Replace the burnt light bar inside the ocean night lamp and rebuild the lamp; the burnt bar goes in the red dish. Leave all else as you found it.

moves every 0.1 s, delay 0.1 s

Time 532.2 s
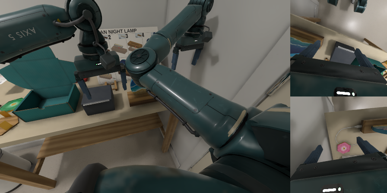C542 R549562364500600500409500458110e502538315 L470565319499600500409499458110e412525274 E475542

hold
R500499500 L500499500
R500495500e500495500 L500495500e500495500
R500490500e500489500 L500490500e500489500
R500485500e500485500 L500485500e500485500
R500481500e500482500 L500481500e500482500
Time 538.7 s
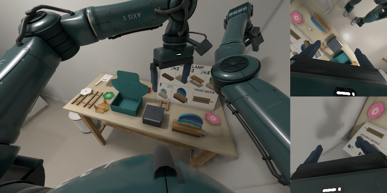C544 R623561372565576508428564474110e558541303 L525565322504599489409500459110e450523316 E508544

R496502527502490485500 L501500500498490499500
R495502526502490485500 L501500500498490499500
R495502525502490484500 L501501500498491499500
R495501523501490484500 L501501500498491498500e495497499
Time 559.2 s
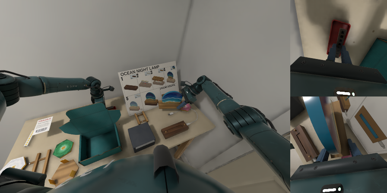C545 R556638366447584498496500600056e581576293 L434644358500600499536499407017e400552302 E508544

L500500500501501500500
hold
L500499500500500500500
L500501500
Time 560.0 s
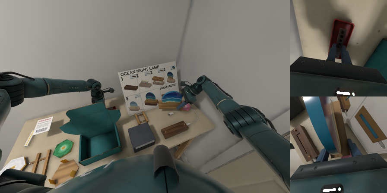C544 R555638366446584498496500600056e581576293 L433649359500600500535500406017e402553304 E508544

L500508500500500500509
hold
L500500500
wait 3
L500490500
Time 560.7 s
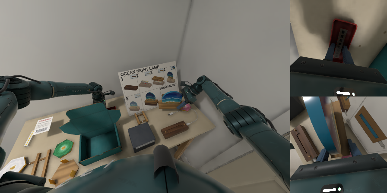C544 R556638366446584498496500600056e581576293 L433653359500600500534500406026e403556304 E508544

L498480500
L487473499500496500500
L475470498500491500500
L464474497500487500500
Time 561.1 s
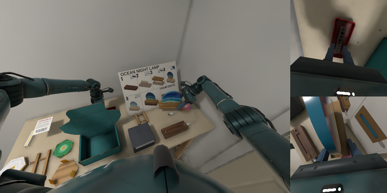C544 R555638366446584498496500600056e580576293 L430645359500600500537500407026e400552302 E508544

L457479495500484500510
L453484492500482500500
L453487491500482500500
L452489489500482500500
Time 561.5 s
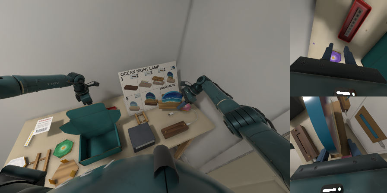C544 R556638366446584498496500600056e581576293 L413636356500600500557500418036e390547293 E508544

L453490488500483500500
L453492486499483500500
L454493485500483500500
L454493483500483500500e487497479
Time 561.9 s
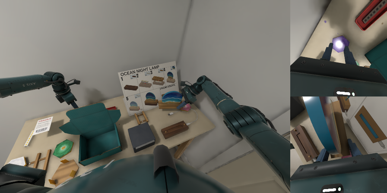C544 R556638366446584498496500600056e581576293 L392631351500600500578500437036e382546283 E508544

L454494481500482500500e488496480
L454496480500482500500
L455497478500483500500
L455497476500483500500
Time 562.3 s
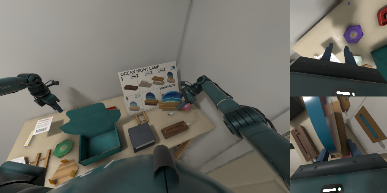C544 R555638366446584498496500600056e581576293 L371628343500600500592500460036e377545273 E508544

L456498475500483500500
L456500473499482500500
L457502471499482500500
L459504469500483501500
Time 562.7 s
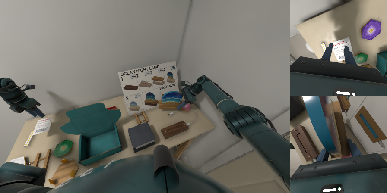C544 R556638366446584498496500600056e581576293 L352628331501600500599499486036e373546265 E508544

L462507468500483501500
L466512467500483500500
L471518468500484500500
L484524477500487500500
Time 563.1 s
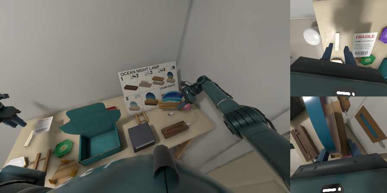C544 R556638366446584498496500600056e581576293 L335631317500600500599500513036e372547259 E508544

L497529487500490500500
L506526498
L509519503500498501500
L507510504
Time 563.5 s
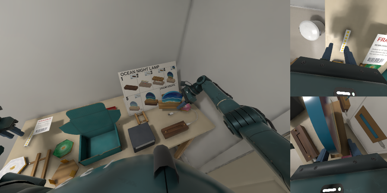C544 R556638366447584498496500600056e581576293 L332642310500600500596500528036e372549261 E508544

hold
L501500500
hold
hold
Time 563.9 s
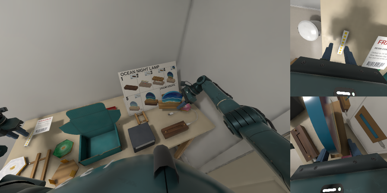C544 R556638366446584498496500600056e581576293 L333645311500600500596500529036e373549262 E508544

L505503502500501500500
L510507504
L508514504
L504518502
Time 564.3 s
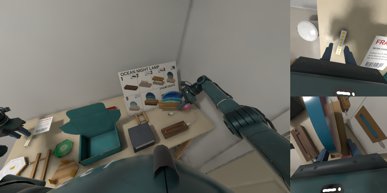C544 R556638366446584498496500600056e581576293 L336646312500600500596500528036e373550262 E508544

L501517500
L501512500
L500506500
hold
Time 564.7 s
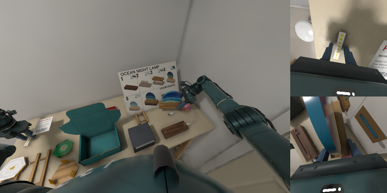C544 R556638366447584498496500600056e581576293 L337653313500600500596500528036e374553267 E508544

hold
L500500499500500500464
hold
hold
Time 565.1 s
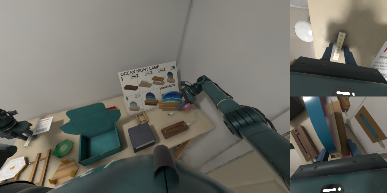C544 R556638366446584498496500600056e581576293 L337654313500600500596500528036e374553267 E508544

hold
hold
hold
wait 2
L499489500
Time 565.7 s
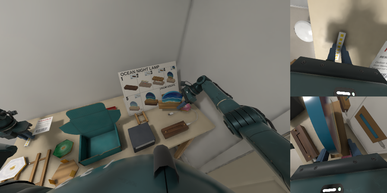C544 R556638366446584498496500600056e581576293 L337654313500600500596500528017e374553267 E508544

L500477500
L503464502500501499500
L506454505500502499500
L512452510500504500500
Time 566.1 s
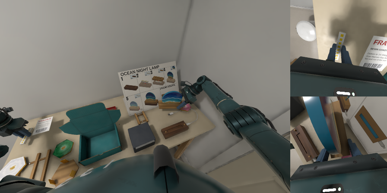C544 R556638366446584498496500600056e581576293 L337644313500600500596500527017e372549261 E508544

L520456515500506500500
L528461521500508500500
L534467524500509500500
L539473526499510500500
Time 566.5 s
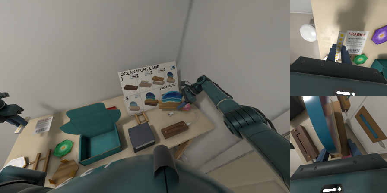C544 R556638366446584498496500600056e581576293 L345625320500600500598500519017e371546253 E508544

L542478526499511499500
L544482525500512499500
L546484524500512500500
L547486523500512500500
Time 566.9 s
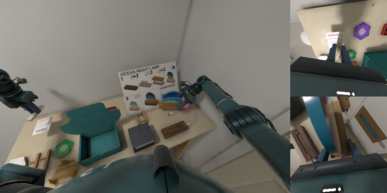C544 R555638366447584498496500600056e581576293 L363614331500600500600500502017e371545258 E508544

L548488522500512499500
Re500500500 L548491520500512499500e508494523
L550492518500512500500
L551493517500512500500
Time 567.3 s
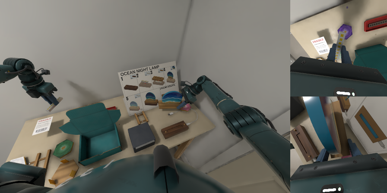C544 R556638366447584498496500600056e581576293 L385609341500600500599500484017e374544268 E508544

L550495515500512500500
L551496514500512499500
L552497513500512499500
L552498511500511500500e518494527
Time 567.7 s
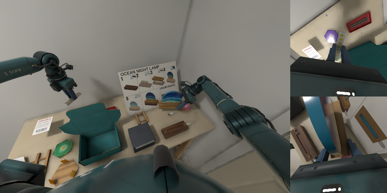C544 R556638366447584498496500600056e581577293 L408607348500600500594500465017e380542280 E508544

L553499509500511500500
L553499507500511500500
L552501505500511500500
L552502504501511499500
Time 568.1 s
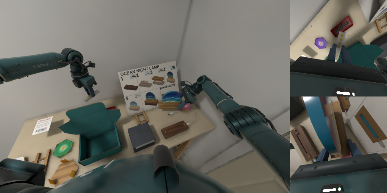C544 R556638366447584498496500600056e581577293 L431606353499600499586500449017e389540292 E508544

L554502503501511499500
L554503501500511500500
L553505499500510500500e531499523
L553506498500510499500e534498522
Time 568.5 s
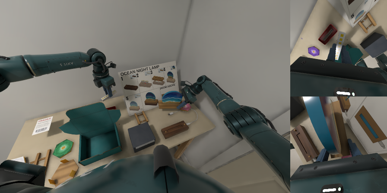C544 R556638366447584498496500600056e581577293 L455607354499600500576500435017e401541304 E508544

L552507496500510499500e535502520
L553508494500510500500
L553508492500509500500
L551509490500509500500
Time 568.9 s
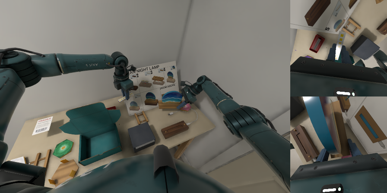C544 R556638366447584498496500600056e581577293 L478610353500600500565500424017e417541313 E508544

L550511489500509499500
L550513488501508499500
L550513487501507500500
L549515484500507500500
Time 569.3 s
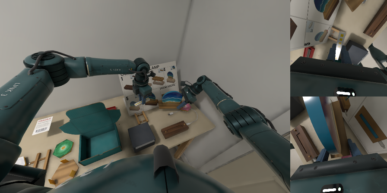C544 R556638366447584498496500600056e581577293 L501615348500600500555500416017e435545318 E508544

L547517482500507499500
L546519481500507499500
L545521481500506500500
L543524480500505500500
